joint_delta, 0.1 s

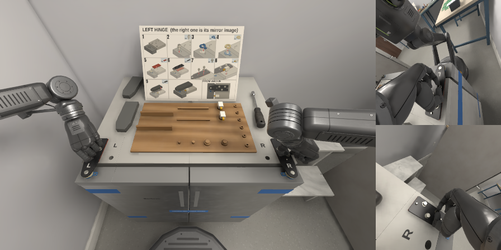R joints 108 56 -116 123 70 -109 155, 388 -343 6, 0 -5 -100, 2 -100 5, 1, tips 18 35 106, 19 56 108, 7 46 63, -10 43 56, -22 42 51. L joints 107 58 -116 88 129 -95 -124, 390 330 6, -5 -1 -100, 85 52 -4, 1, tips 16 -35 106, 18 -56 109, 7 -45 63, -10 -43 56, -22 -41 51. Torso joints 223. Base. Head 0 43. Camera 130 0 466, 65 0 -76, 0 -100 0

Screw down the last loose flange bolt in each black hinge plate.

R535597451604316611241504t500498500i500503500m500500500r500500500l500500500 L503594509540541638703504t500504500i500498500m500501501r500501500l500500500 T501 B500500500
